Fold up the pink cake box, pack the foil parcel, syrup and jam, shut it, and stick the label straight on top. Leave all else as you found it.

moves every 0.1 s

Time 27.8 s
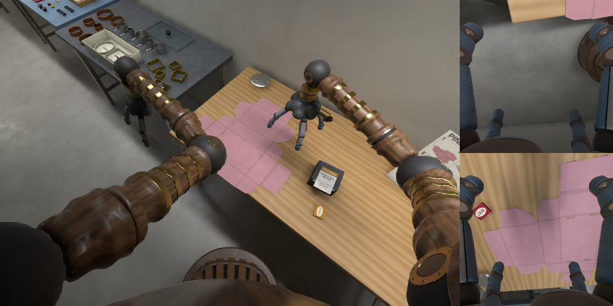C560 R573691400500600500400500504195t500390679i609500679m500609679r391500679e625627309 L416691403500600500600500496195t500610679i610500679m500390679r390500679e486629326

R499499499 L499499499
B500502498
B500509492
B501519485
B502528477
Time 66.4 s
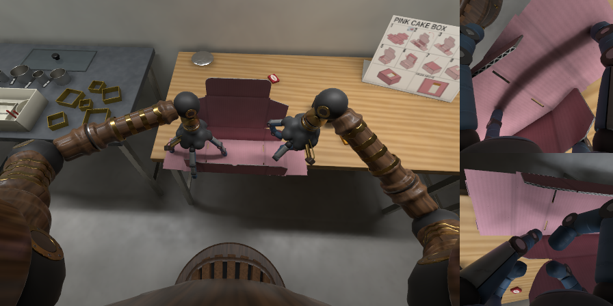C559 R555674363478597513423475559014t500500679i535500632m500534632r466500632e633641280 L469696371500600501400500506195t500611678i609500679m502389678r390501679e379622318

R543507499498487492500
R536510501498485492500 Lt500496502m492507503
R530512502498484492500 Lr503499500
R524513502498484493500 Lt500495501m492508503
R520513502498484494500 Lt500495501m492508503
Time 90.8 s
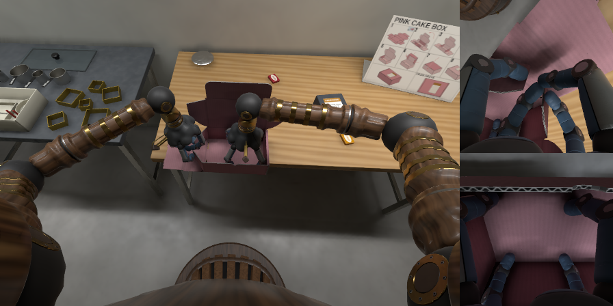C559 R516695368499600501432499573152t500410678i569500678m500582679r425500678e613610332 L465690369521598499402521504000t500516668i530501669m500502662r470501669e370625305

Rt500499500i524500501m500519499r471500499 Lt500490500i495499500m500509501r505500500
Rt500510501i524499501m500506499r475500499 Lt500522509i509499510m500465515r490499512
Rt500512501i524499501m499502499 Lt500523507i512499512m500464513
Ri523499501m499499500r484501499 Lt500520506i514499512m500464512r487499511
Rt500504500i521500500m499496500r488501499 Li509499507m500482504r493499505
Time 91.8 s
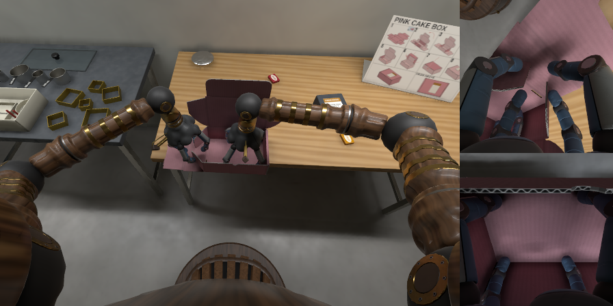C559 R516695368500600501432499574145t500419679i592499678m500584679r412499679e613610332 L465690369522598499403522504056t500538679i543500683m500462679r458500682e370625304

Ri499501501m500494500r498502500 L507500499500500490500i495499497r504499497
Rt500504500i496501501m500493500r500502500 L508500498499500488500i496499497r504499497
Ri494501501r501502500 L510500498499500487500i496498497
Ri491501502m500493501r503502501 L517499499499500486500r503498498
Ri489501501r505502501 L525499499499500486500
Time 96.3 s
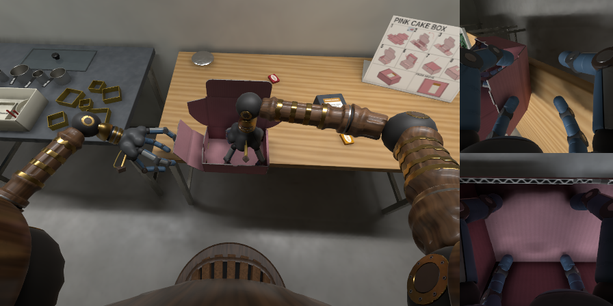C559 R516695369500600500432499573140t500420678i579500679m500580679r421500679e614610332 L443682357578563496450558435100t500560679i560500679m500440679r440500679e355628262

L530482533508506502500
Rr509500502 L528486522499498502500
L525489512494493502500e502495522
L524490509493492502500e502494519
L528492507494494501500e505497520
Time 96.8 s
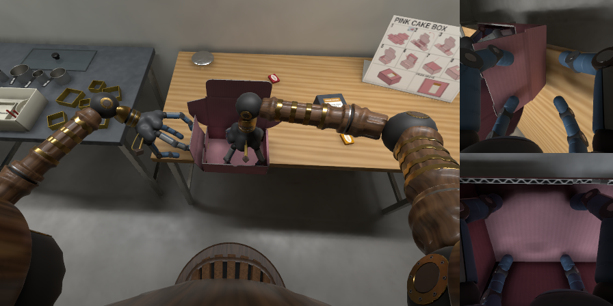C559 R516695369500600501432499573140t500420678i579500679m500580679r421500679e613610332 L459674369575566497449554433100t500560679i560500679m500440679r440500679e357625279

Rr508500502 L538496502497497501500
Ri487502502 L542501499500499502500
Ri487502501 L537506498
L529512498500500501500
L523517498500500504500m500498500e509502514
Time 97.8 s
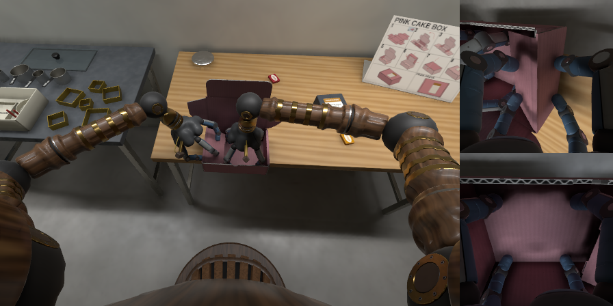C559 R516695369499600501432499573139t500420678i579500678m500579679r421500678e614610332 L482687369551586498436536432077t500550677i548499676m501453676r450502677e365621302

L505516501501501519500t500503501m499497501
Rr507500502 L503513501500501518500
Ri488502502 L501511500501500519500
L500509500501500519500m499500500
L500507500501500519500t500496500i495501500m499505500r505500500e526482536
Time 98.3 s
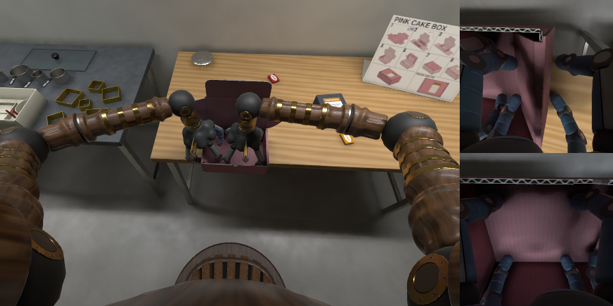C559 R516695368499600501432499573140t500420678i580500679m500580679r421500679e613610332 L481693369519598499427513433084t500553678i551499677m501449677r449500678e375613321

Ri488501502r506499502 L500505500501500518500e526483533
L499503501501500515500t500496500e523487526
L498502501501500510500t500497500i497500500m500503500
L498501500500500505500t500496499i495500499m500505499r504500499
Rr505499502 L498501499r504500499
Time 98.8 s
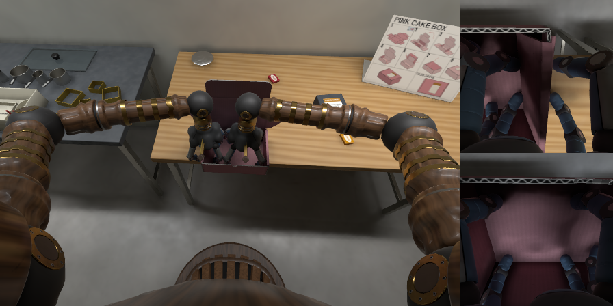C559 R516695368499600501432499573140t500420678i580500679m500580679r421500679e613610332 L479695369500600500426500433072t500546677i546500677m500454677r455500677e384607332

Lt500497499i495500499m500505499r504500499
hold
Ri489501501r505499502 L500500500t500497500i495500499m500505499r503500499
L499500500t500497500i493500499m499506499r504500499
Rr504499502 Lt500496500i492501499m499508499r505500499
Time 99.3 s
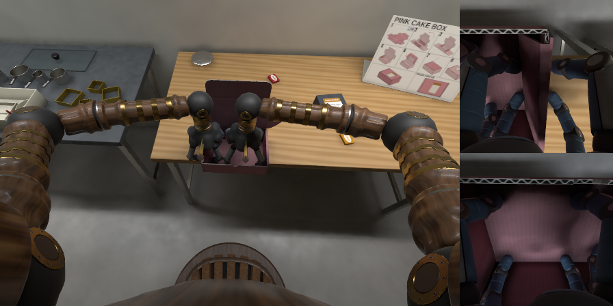C559 R516695368499600501432499573140t500420678i579500679m500580679r421500679e613610332 L479695369500600500426500433064t500542677i541499677m500458677r460500676e384607332

L499499500t500495499i491501498m499509498r506500499
L499499500t500494499i491501498m500510498r507500499
L498499500t500495499i490501497m499510497r507500499
L497499500t500496499i490501496m499510496r506500498
L497499500t500494499i487501496m499512496r508500498
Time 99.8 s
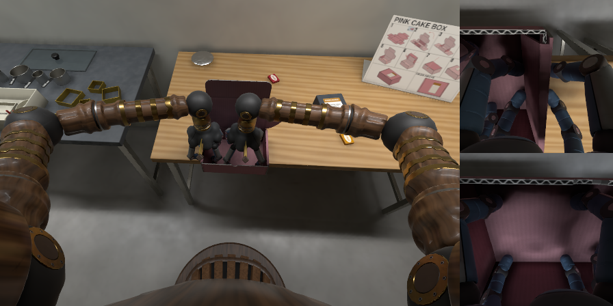C559 R516695368499600501432499573140t500420678i579500679m500580679r421500679e613610332 L479695369500600500426500433052t500534675i537499677m501463677r470500674e383607332

Ri490501502r504499502 L496499501t500494498i486501495m499514495r507500497
Lt500494499i484501495m499516495r507500498
Rr503498502 Lt500494498i483501493m498517493r508500497
Lt500495499i482501493m498517493r508500497
L498498500t500494499i483501493m498517493r509500497
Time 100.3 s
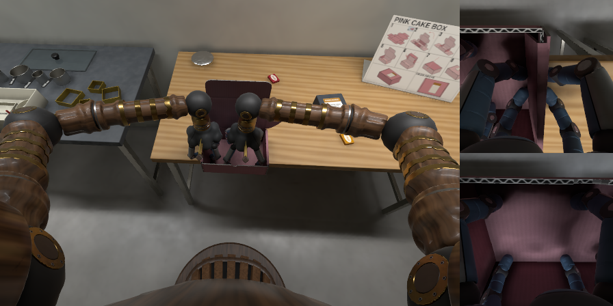C559 R516695368499600501432499573140t500420678i580500679m500580679r421500679e613610332 L478695369500600500426500433035t500526673i529498675m502471675r476500672e383607332

Lt500495499i485502494m498515494r510500497
Rr502498502 Lt500495498i487503494r510499496
Lt500495497i488503494m497513494r511499494
Lt500495497m497512494r511499494
Rr502499502 Lt500495497i488503493m497512493r511499493
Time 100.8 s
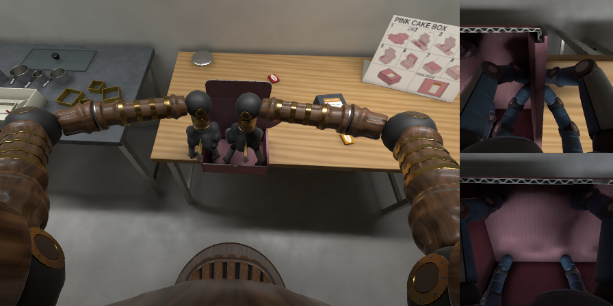C559 R516695368499600501432499573140t500420678i579500679m500580679r421500679e613610332 L478695369500600500426500433025t500522673i523498673m502477673r480501672e383607331

Ri490501502 Lt500495497i488503493m498513493r512499493
Rr501499502 Lt500495497i487502493m498513493r512499493
Lt500491497i485502493m498516493r516499492
Ri491501502 Lt500491496i485502493m498515493r516499491
Lt500490496m498514493r517498491
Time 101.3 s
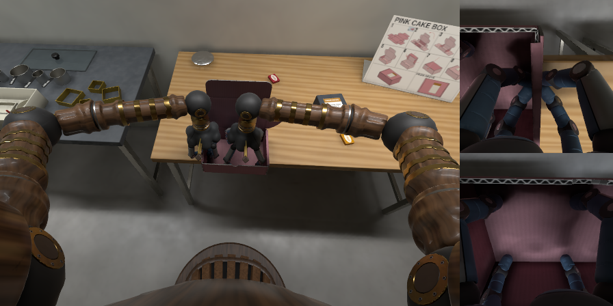C559 R516695368499600501432499573140t500420678i579500679m500580679r421500679e613610332 L477695370500600500426500433013t500518671i515498671m502485671r485502670e383607331

Lt500490495i488502494m498513493r517498490
Lt500489494i487503493m497514492r518498489
Ri492501502 Li486503492m497515491r519498488
Lt500488493i485503491m497516490r520498487
Rr501499502 Lt499487492i484504490m497517489r520497486
hold
Lr520497486
Ri493501502 L502501499
L502505499t499487491m496517489r520497485
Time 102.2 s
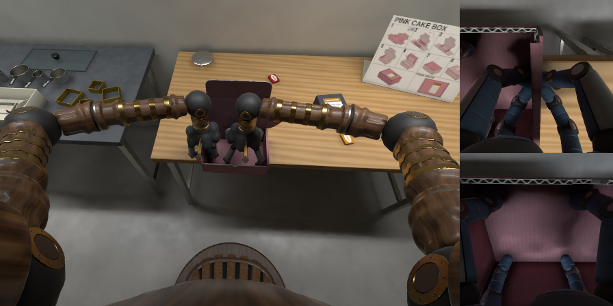C559 R516695368499600501432499573140t500420678i579500679m500580679r421500679e613610332 L477695370500600500426500433011t500517672i515498671m502486671r486503671e383607332

L502507499t500492495i490503494m498510494r513498492
L502504499t500499499i498500499m500502499r502499499
Rr500500501 L502502499t500501500i501500500m500499500r499499500
Ri494501502 L502500499t500502500i502500500m500498500r498499500
L502491499500500498500t500502500i502501500r498499500
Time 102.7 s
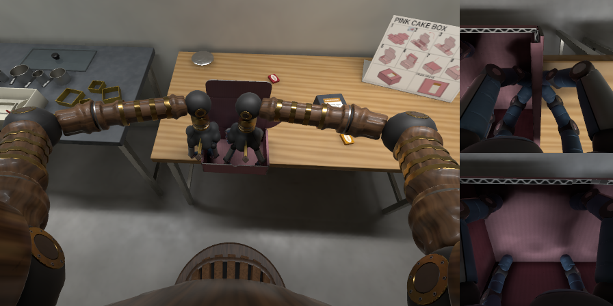C559 R516695368499600500432499573140t500420678i579500679m500580679r421500679e613610332 L478695369500600500426500433016t500519672i517498672m502483672r484504671e383607331

L501473499500500494500t500502500i502501500m499498500r497499500e486491495
L498459500500500491500t500510502i512501503m499488503r488498503e478487490
L495459500499500488500t500518505i517501505m499482505r479497506e473491482
L493469500499500486500t500518505i517501505m499483505r481497506
Rr499499502 L489483501499500484500t500509503i512501504m499488504r488498504
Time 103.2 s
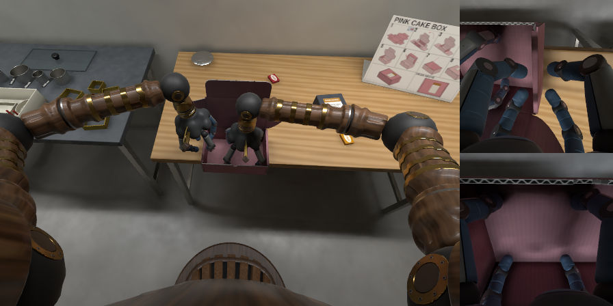C559 R516695368499600500432499573140t500420678i579500679m500580679r421500678e613610332 L476676370521598500427515433053t500539678i534499677m501466677r464501677e371603324

Ri494501502 L487493501498500484500
Ri495501501 L486498500498500484500t500500501i504501502m499496502r498500501
L488504501499500486500
L495514501500500492500
L501520500i501500500m500499500
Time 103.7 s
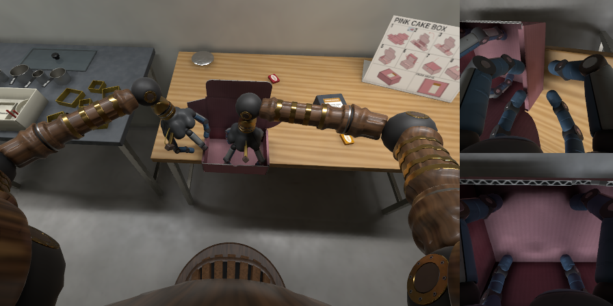C559 R516695368500600501432499573140t500420678i579500678m500580679r420500679e613610332 L471678370543590498433531433058t500539679i539500678m500461679r461500678e362612306

L503519499
Ri496501502 L504520499e504505502
hold
Ri497501502 L502511499i499501503m499500502
L499496499
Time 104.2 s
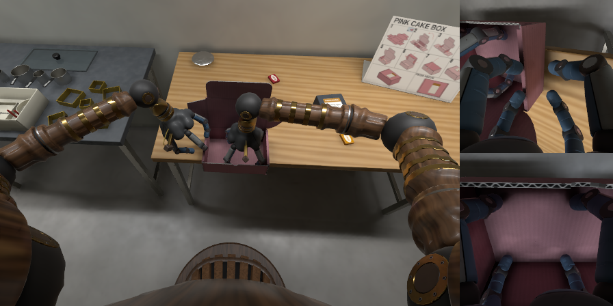C559 R516695369500600501432499573140t500420678i579500678m500580679r420500679e613610333 L471678371545589498434532433061t500539679i540498678m501459678r461500678e361614304

L493486502501503503500t500503500i501502503m498499502r497500501
Ri497502502 L483485506505511498500i502501501
Rm499500500 L475490509507517494500t500504500i504500499m500497500r495500500
L472494511508520492500i503500499r497500500
Rr498499502 L473496511508521492500t500503500i503500499m500497499r497500500
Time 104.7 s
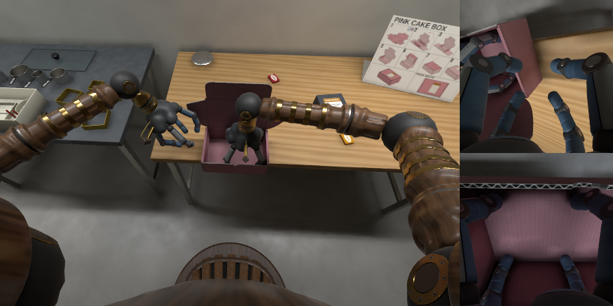C559 R516695369500600501432499573140t500420678i580500679m500580679r421500679e613610332 L461673374551586495423543452067t500543679i543500679m500457679r457500679e356611299

L474496511508520492500t500503500i503500500m500497500r497500500e496499493
Rr498499502 L475495512508520491500t500503500i504500500m500496500r496500500e498499497
L473496514508520491500t500503500m500496500r496500500
Rr497499501 L475496521507519492500t500503500i504500500m500496500r496500500
Ri497501502 L481495532505514495500t500503500i503500500m500496500r497500500
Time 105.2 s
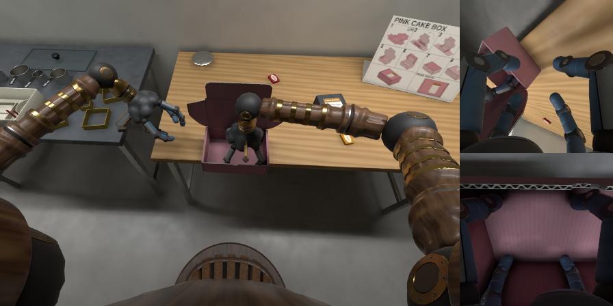C559 R516695369500600501432499573140t500420678i579500679m500580679r421500679e613610332 L446670381561578486421561491076t500548679i548500679m500452679r452500679e356611298

L490495540504509497500t500503500i504500500m500496500r497500500e516491534
L502495541502504499500t500504500i504500500m500496500r496500500e519489537
L516496533e520492533
Ri498502502 L534498513t500504500i503500500m500497500r496500500e516499521
L538499499e511503511
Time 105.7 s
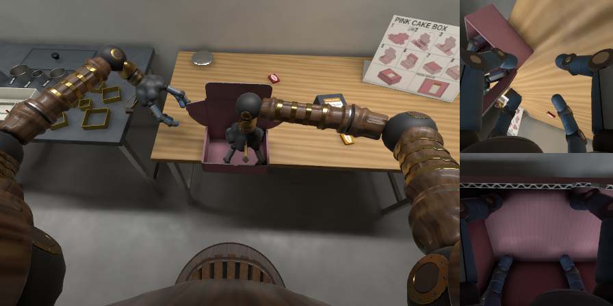C559 R516695368499600501432499573140t500420678i579500679m500580679r421500679e613610332 L453668398562576483422563499088t500554679i553500679m500446679r446500679e365607314

Rr497500502 L523500496
L507500498
hold
Rr496499502
Ri499501502 L502500495501500499500
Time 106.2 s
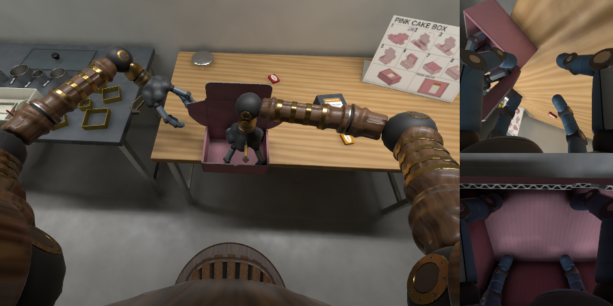C559 R516695368500600501432499573140t500420678i579500679m500580679r421500679e613610332 L456668397562577484422563499090t500555679i554500679m500446679r445500679e367608315

L503501483502499497500
L503502473503498495500
Ri499502502r496500501 L502502470503498494500e487519466
L507503469504498493500e490520465
Rr496499501 L520504469506498491500e496528461
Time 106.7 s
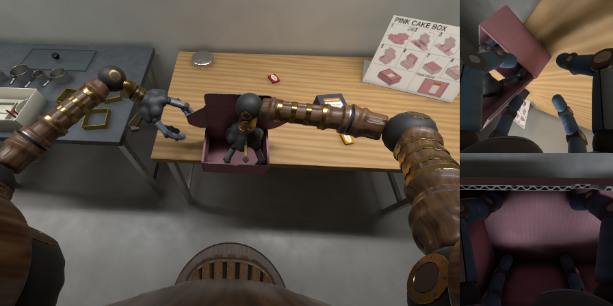C559 R516695368499600501432499573140t500420678i579500679m500580679r420500679e614610332 L459669383571570492429571501087t500555679i554500679m496449678r445500679e361617299

L532505473506498490500m505497500e504532466
L539504484504499491500m506494501e512527484
Ri501502502 L540503497501500493500m506492501e517518503
L538502509m505492501
Ri501502501 L523499510m502492502
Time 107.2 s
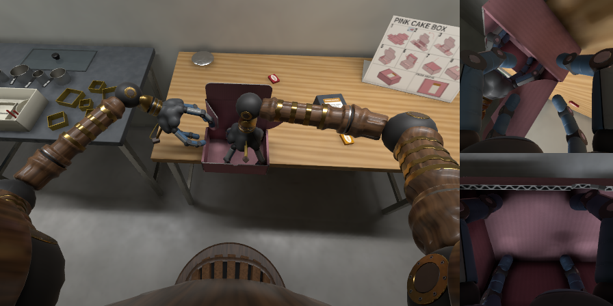C559 R516695368499600501432499573140t500420678i579500679m500580679r421500679e613610332 L478671380579561496439579503089t500555679i554500679m504446678r445500679e366629293

Ri501502501r496499501 L492494495500500501500
Ri501502501 L470490477500497504500t500501500i502500500m498494501r499500500
L468489464499492511500e468481467
R502511498r494500501 L476491458498488518500t500502500i503500500m498495500r498500500
R502500499 L485493458498487520500m498497500
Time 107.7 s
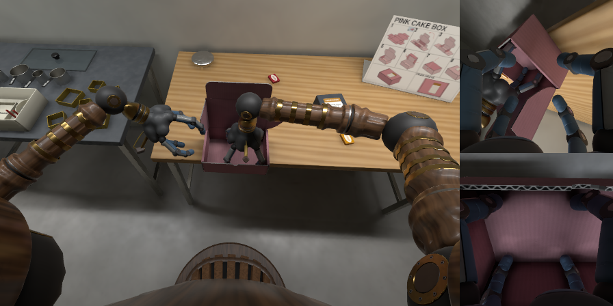C559 R516695368500600500432500573140t500420678i579501679m499580679r420500679e614610332 L465666365565575505425566492098t500557679i557500679m501439679r444500679e355622281

R501488500r495499501e500493504 L496495461500486519500t500503500i503500500m498500500r497500500
R499477500501500500500r499499500e502487506 L511497464501484518500t500502500m499502500
R499467497t500502501i498499500m501497500r502500500e503486505 L525498469502484517500t500503500i503500500m500501500r497500500
R501461491501500500500i498498499r502501499e506484503 L536499478501484515500e525513543
R504459487502500501500t500504500m500495500r506501499e511483501 L540499486500484513500t500502500i503500500m500499500r497500500
